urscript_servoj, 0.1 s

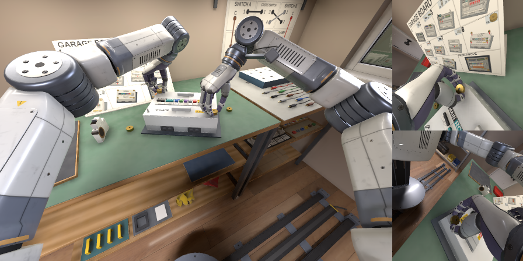R joints 101 31 -76 79 129 -93 -59, 509 -77 98, 0 0 -100, -45 89 0, 22, tips 15 27 125, 24 63 126, 7 64 126, -9 40 66, -21 39 59. L joints 111 7 -97 51 72 -110 101, 685 136 97, 0 0 -100, -39 -92 0, 21, tips 15 -28 125, 24 -65 125, 7 -64 126, -10 -40 66, -21 -40 59. Torso joints 467. Base. Head -2 41. Camera 134 -3 336, 75 -3 -66, -4 -100 0
servoj([1.7564, 0.5381, -1.3272, 1.3866, 2.2569, -1.6230, -1.0241]) # right
rq_move(198) # right
set_thumb([0.015, 0.027, 0.125]) # right
set_index([0.024, 0.063, 0.126]) # right
set_middle([0.007, 0.064, 0.126]) # right
set_ring([-0.009, 0.040, 0.066]) # right
set_little([-0.021, 0.039, 0.059]) # right
servoj([1.9291, 0.1278, -1.7001, 0.8844, 1.2545, -1.9168, 1.7670]) # left
rq_move(199) # left
set_thumb([0.015, -0.028, 0.125]) # left
set_index([0.024, -0.065, 0.125]) # left
set_middle([0.007, -0.064, 0.126]) # left
set_ring([-0.010, -0.040, 0.066]) # left
set_little([-0.021, -0.040, 0.059]) # left
set_torso([0.467])
set_base([0.000, 0.000, 0.0000])
set_head([-0.0363, 0.7196])

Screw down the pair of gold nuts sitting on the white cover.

servoj([1.7671, 0.5930, -1.3398, 1.4679, 2.2182, -1.5196, -0.8743]) # right
rq_move(244) # right
set_thumb([0.016, 0.039, 0.122]) # right
set_index([0.023, 0.060, 0.124]) # right
set_middle([0.006, 0.058, 0.123]) # right
set_ring([-0.009, 0.040, 0.063]) # right
set_little([-0.021, 0.039, 0.057]) # right
servoj([1.9481, 0.1954, -1.7099, 1.0060, 1.2661, -1.8344, 1.6831]) # left
rq_move(245) # left
set_thumb([0.016, -0.043, 0.121]) # left
set_index([0.023, -0.060, 0.124]) # left
set_middle([0.006, -0.058, 0.123]) # left
set_ring([-0.010, -0.040, 0.063]) # left
set_little([-0.021, -0.040, 0.057]) # left
set_base([0.000, 0.000, -0.0005])
